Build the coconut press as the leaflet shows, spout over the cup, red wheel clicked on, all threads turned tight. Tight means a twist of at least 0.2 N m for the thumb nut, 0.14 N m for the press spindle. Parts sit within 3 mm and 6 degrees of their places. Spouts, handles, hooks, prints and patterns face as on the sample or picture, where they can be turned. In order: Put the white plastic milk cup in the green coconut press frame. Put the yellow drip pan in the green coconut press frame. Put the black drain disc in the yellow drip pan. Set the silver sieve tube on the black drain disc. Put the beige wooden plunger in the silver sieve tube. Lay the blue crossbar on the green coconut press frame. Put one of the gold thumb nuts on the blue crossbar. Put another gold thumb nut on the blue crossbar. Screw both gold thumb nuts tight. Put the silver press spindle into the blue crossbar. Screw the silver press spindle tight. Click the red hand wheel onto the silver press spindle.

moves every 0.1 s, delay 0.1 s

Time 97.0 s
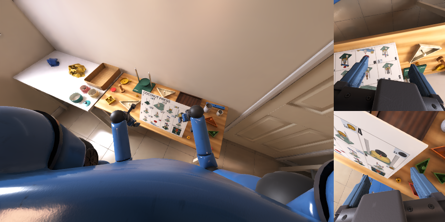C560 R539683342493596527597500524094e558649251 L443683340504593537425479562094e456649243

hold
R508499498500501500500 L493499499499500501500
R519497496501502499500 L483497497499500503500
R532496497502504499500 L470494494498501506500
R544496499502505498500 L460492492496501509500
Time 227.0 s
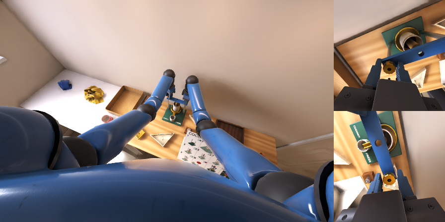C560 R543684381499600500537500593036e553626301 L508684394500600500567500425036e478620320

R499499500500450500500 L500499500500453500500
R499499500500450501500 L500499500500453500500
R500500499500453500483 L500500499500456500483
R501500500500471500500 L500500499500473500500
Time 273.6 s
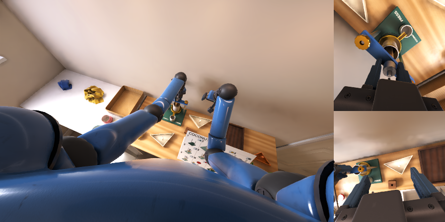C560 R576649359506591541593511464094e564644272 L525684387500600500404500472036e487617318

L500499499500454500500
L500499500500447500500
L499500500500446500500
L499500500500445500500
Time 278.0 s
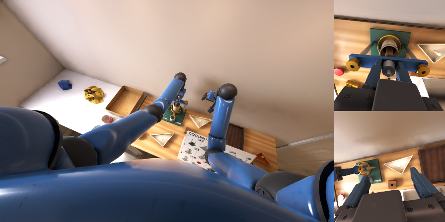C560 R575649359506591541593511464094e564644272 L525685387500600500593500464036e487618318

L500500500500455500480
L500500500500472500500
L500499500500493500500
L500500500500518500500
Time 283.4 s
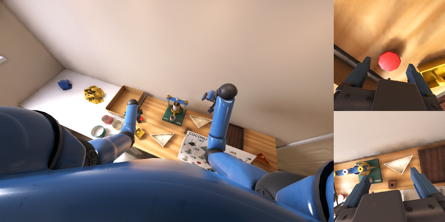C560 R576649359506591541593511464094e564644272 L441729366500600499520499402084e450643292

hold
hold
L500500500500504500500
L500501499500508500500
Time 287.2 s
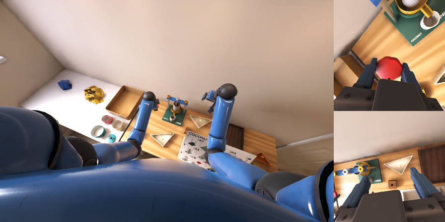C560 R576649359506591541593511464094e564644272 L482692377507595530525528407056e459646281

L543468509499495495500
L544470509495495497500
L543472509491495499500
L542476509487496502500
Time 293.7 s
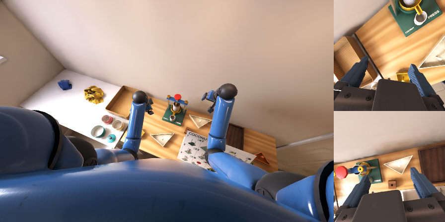C560 R575649359506591541593511464094e564644272 L471673361506595532541527413094e456649270

hold
hold
hold
hold
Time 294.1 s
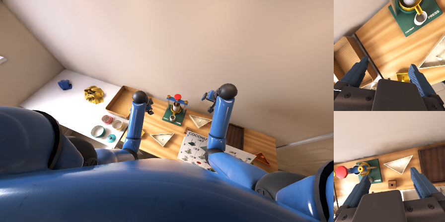C560 R575649359506591541593511464094e564644272 L471673362506595532541527413094e456649270

hold
hold
hold
hold
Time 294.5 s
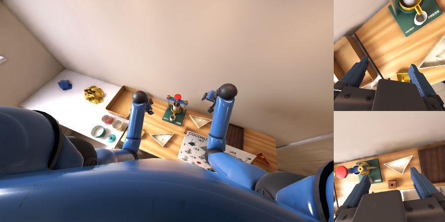C560 R576649359506591541593511464094e564644272 L472673362506595532541527413094e456649270

hold
hold
hold
hold
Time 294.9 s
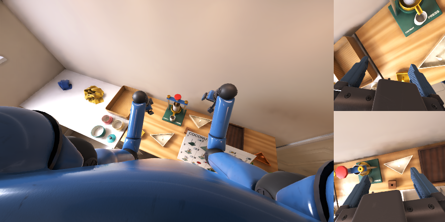C560 R575649359506591541593511464094e564644272 L472673362506595532541527413094e456649270

done
